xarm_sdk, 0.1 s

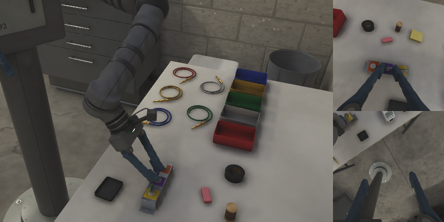R 399 -195 328, 0 0 -100, 16 -99 0, 124. L 670 105 64, 50 29 -82, 51 -86 0, 23. Camera 1170 -301 744, -61 53 -59, 64 77 3
right.set_servo_cartesian([399.3, -195.2, 327.5, -179.9, 0.0, 9.5])
right.set_gripper_position(850)
left.set_servo_cartesian([670.1, 104.7, 63.6, 179.7, -35.2, 31.1])
left.set_gripper_position(160)

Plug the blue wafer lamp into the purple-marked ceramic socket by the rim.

right.set_servo_cartesian([399.5, -195.1, 327.5, -179.9, 0.0, 9.5])
left.set_servo_cartesian([670.1, 104.8, 56.6, 179.7, -35.1, 31.1])
left.set_gripper_position(97)
